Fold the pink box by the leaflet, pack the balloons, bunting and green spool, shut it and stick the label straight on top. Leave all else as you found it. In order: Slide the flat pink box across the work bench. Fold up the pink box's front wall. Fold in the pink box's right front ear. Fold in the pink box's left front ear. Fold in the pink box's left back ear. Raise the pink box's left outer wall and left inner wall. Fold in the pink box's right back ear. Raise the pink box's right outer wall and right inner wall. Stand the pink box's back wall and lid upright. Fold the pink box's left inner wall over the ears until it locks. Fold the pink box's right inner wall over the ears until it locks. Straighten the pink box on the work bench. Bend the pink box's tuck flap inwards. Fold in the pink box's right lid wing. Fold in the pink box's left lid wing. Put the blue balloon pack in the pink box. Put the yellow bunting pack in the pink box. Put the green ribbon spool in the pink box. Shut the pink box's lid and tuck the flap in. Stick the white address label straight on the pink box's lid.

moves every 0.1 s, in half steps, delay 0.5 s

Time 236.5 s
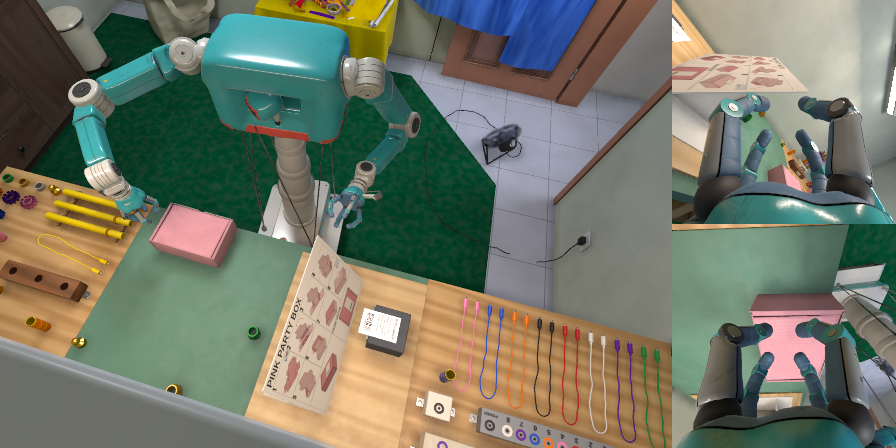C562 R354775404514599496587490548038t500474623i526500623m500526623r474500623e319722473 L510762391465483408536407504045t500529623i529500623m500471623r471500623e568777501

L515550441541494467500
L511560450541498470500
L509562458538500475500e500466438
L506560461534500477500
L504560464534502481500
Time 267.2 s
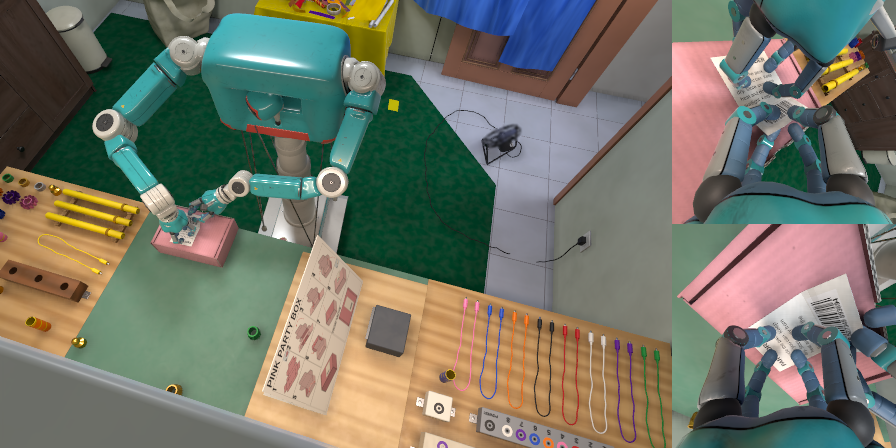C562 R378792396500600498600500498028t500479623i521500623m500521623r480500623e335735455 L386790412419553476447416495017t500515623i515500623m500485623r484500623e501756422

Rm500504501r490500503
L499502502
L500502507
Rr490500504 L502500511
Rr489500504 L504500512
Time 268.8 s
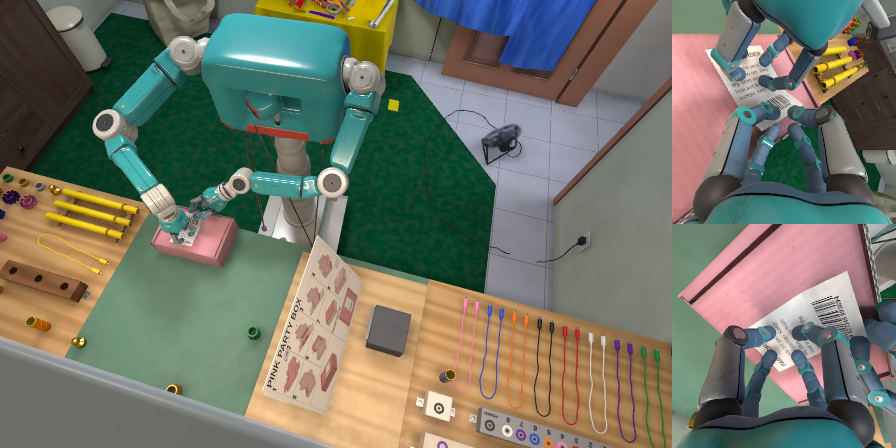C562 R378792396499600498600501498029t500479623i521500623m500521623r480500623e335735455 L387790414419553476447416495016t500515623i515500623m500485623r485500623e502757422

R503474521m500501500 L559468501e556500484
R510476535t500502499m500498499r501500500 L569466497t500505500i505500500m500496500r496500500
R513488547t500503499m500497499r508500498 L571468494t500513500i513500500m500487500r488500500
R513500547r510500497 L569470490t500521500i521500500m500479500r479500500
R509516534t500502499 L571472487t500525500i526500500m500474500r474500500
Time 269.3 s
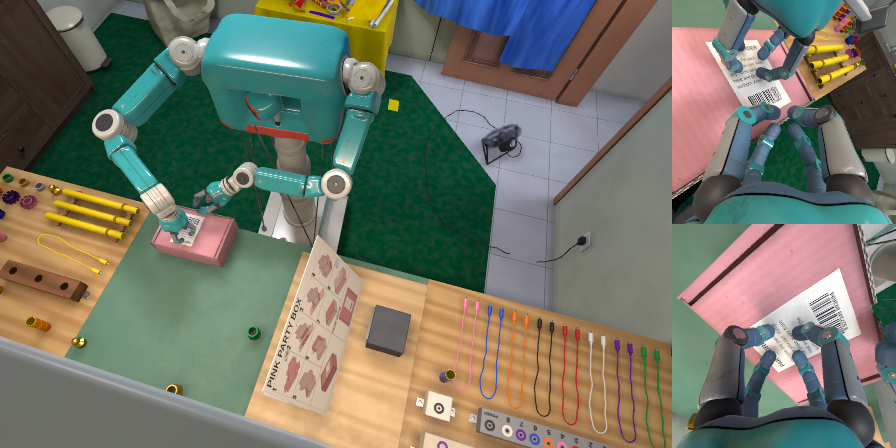C562 R378792397500600499600500498034t500476624i521500623m500524624r475500625e335735455 L391787418419553476447416494016t500515623i515500623m500485623r485500623e505758422

R504526519r504500498 L572474485t500520500i522500500m500478500r478500500e572482485
R503534509 L573476483e573482491
R503536507 L568480485
R501522503 L542488491t500502500
Rr500500501
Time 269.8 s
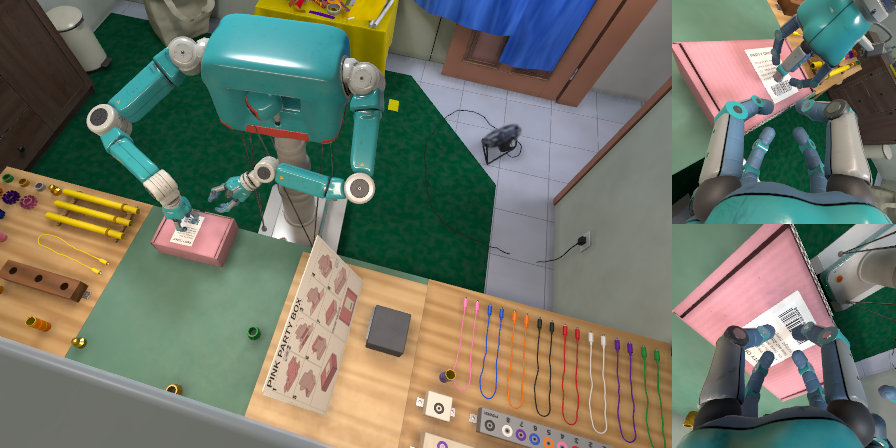C562 R380788407500600500600500499031t500478624i521500623m500522624r476500624e331733459 L409777416419553476447416494045t500530623i528500623m500472623r472500623e522755416

hold
R498516503
R498496503
R498474503t500495500i506500500m500506500r494500501
R492454502500496500500t500486500i514500500m500514500r485500500
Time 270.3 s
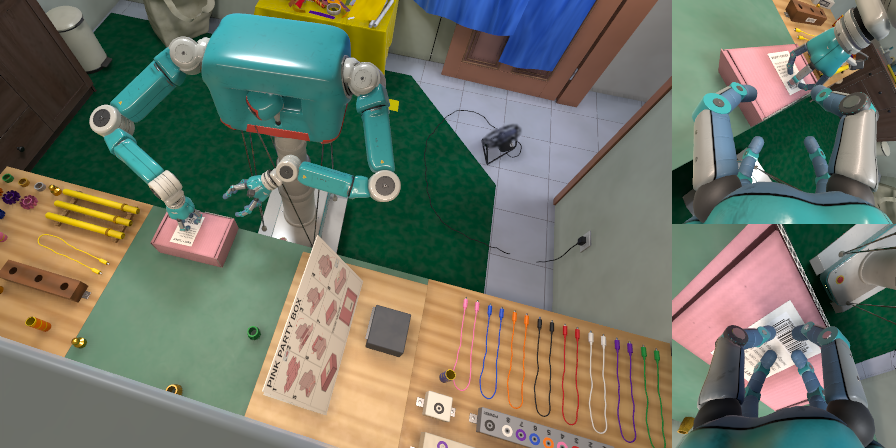C562 R381793408500600499600500498029t500479623i521500623m500521623r479500622e331736461 L425772413419553476447416494078t500546623i546500623m500454623r454500623e539750414

R482450502500490500500t500479500i521500500m500521500r479500500
R462458504500482500500t500480500i521500500m500521500r479500500
R445464504500474500500i515500500 L500502500
R435466505500470500500
R433468507500468500500
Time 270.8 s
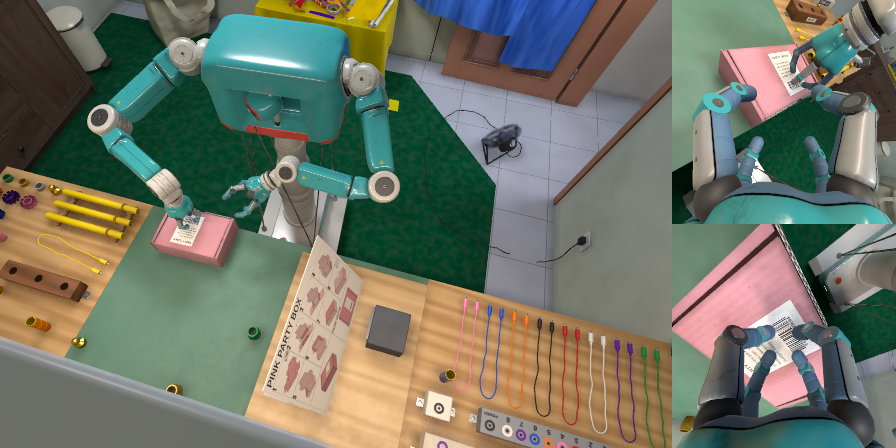C562 R380789408500600500600500499033t500476623i523500623m500524623r477500623e330735461 L425772413419553476447416494079t500546623i546500623m500454623r454500623e539750414

R433470507500470500500t500499500m500501500
R438472507500472500500
R461482505500482500500
hold
hold
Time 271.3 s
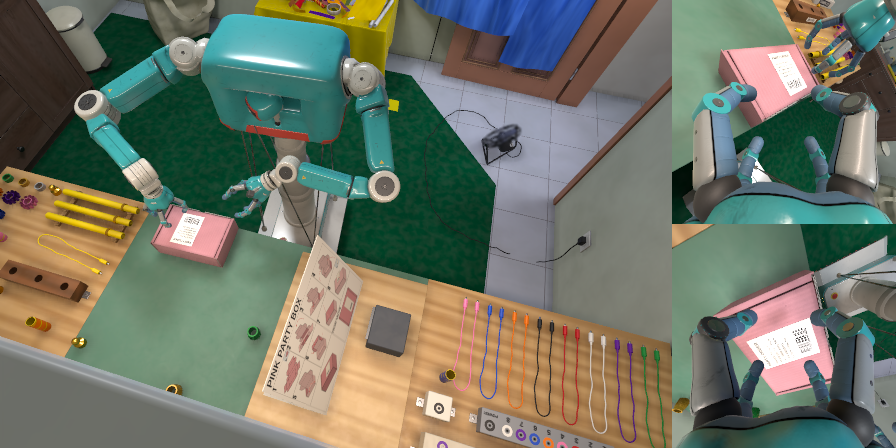C562 R367778409500600500598500520077t500455623i545500623m500546623r454500624e324726466 L425772413419553476447416494079t500546623i546500623m500454623r454500623e539750414

hold
hold
hold
L502500504
L501500506
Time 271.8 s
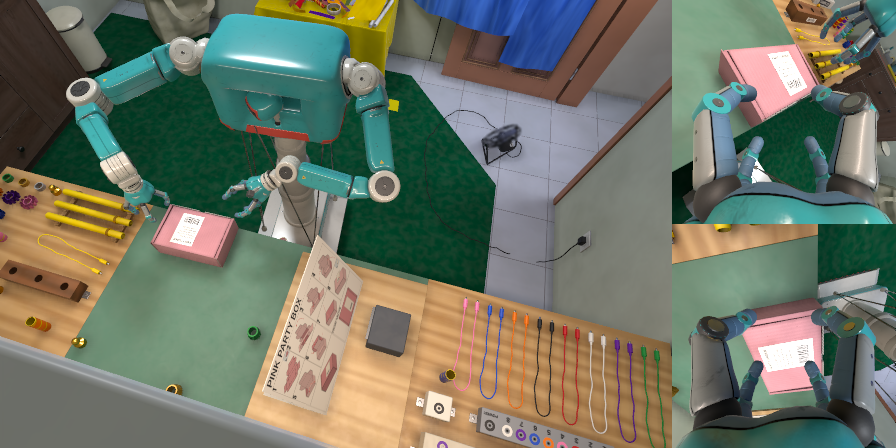C562 R357773410500600500593500536079t500454623i546500623m500546623r454500623e319720472 L425772413419553476447416494079t500546623i546500623m500454623r454500623e539750414

hold
hold
hold
hold
hold
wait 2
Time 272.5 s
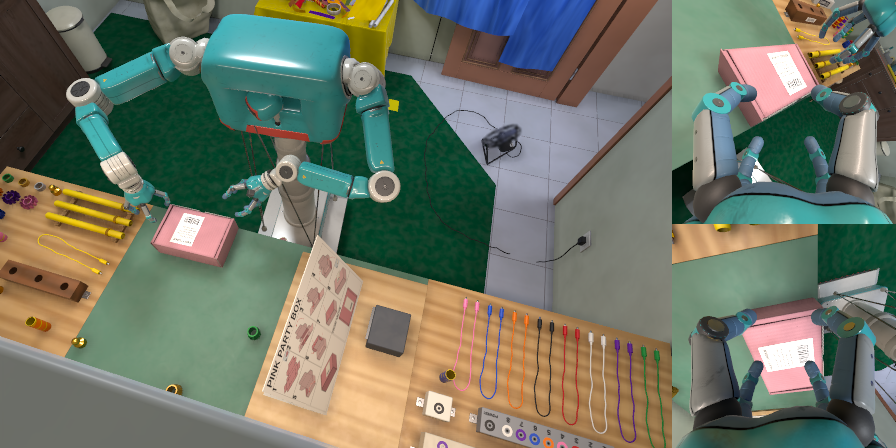C562 R357773410500600500593500536079t500454623i546500623m500546623r454500623e319720472 L425772413419553476447416494079t500546623i546500623m500454623r454500623e539750414

hold
hold
hold
hold
hold
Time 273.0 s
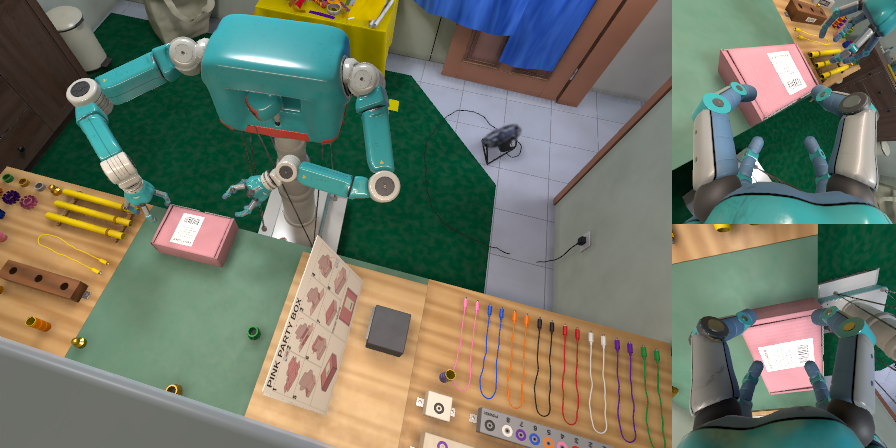C562 R357773410500600500593500536079t500454623i546500623m500546623r454500623e319720472 L425772413419553476447416494079t500546623i546500623m500454623r454500623e539750414

hold
hold
hold
hold
hold
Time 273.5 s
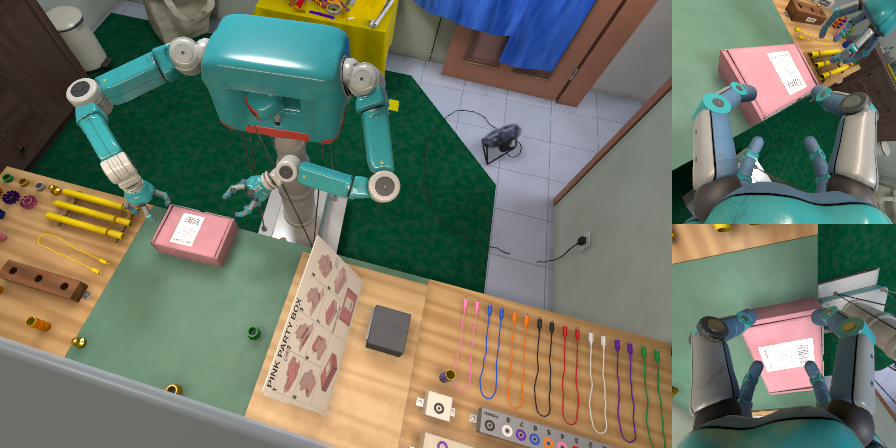C562 R357773410500600500593500536079t500454623i546500623m500546623r454500623e319720472 L425772413419553476447416494079t500546623i546500623m500454623r454500623e539750414

done
